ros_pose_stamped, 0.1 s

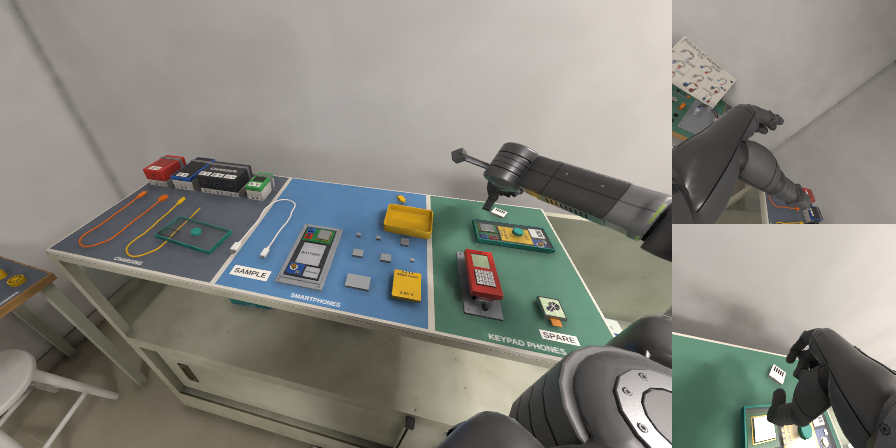R 360 -701 69, 13 -24 -96, 30 -91 27, 24, tips 17 20 107, 17 74 108, 7 43 74, -10 41 66, -21 39 60. L 409 404 378, 80 -59 0, -59 -80 -5, 96, tips 15 12 123, 21 -106 124, 4 -106 125, -13 -107 122, -28 -104 102. Base. Head -32 39. Camera 63 -46 467, 66 -41 -63, -52 -85 0
right_pose: {position: {x: 0.3599, y: -0.7013, z: 0.0693}, orientation: {x: 0.977, y: 0.160, z: 0.045, w: 0.130}}
right_gripper: {position: 0.0236}
right_thumb: {thumb_x: 0.0166, thumb_y: 0.0198, thumb_z: 0.1066}
right_index: {index_x: 0.0168, index_y: 0.0736, index_z: 0.1079}
right_middle: {middle_x: 0.0066, middle_y: 0.0431, middle_z: 0.0741}
right_ring: {ring_x: -0.0098, ring_y: 0.0406, ring_z: 0.0658}
right_little: {little_x: -0.0211, little_y: 0.0386, little_z: 0.0598}
left_pose: {position: {x: 0.4089, y: 0.4045, z: 0.3777}, orientation: {x: 0.668, y: -0.238, z: 0.675, w: 0.205}}
left_gripper: {position: 0.0960}
left_thumb: {thumb_x: 0.0150, thumb_y: 0.0120, thumb_z: 0.1231}
left_index: {index_x: 0.0211, index_y: -0.1057, index_z: 0.1242}
left_middle: {middle_x: 0.0040, middle_y: -0.1062, middle_z: 0.1253}
left_ring: {ring_x: -0.0126, ring_y: -0.1069, ring_z: 0.1215}
left_little: {little_x: -0.0282, little_y: -0.1044, little_z: 0.1022}
base: {forward: 0.0000, left: 0.0000, turn_left: 0.000}
head: {pan: -0.551, tilt: 0.675}

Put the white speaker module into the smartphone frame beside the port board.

right_pose: {position: {x: 0.3515, y: -0.7512, z: 0.0549}, orientation: {x: 0.986, y: 0.139, z: -0.036, w: 0.087}}
right_gripper: {position: 0.0235}
right_thumb: {thumb_x: 0.0159, thumb_y: 0.0196, thumb_z: 0.1067}
right_index: {index_x: 0.0162, index_y: 0.0729, index_z: 0.1079}
right_middle: {middle_x: 0.0066, middle_y: 0.0432, middle_z: 0.0742}
right_ring: {ring_x: -0.0099, ring_y: 0.0407, ring_z: 0.0658}
right_little: {little_x: -0.0209, little_y: 0.0386, little_z: 0.0598}
left_pose: {position: {x: 0.4096, y: 0.4040, z: 0.3772}, orientation: {x: 0.668, y: -0.238, z: 0.675, w: 0.205}}
base: {forward: 0.0001, left: -0.0001, turn_left: 0.000}
head: {pan: -0.550, tilt: 0.675}
